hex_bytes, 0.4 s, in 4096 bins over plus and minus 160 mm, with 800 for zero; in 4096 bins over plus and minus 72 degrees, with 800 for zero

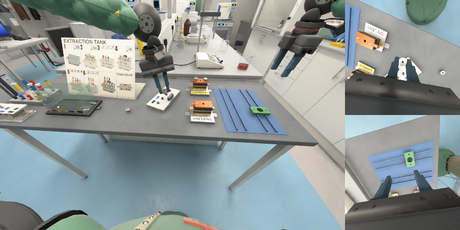R 431 190 459, 0 100 0, -7 0 -100, 60. L -34 244 400, 20 98 -5, -98 19 -11, 20. Base. Camera 390, 0 69 72, 100 0 0

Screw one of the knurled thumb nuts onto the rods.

80080080080080080074F88830D9A180488C393E04800800800
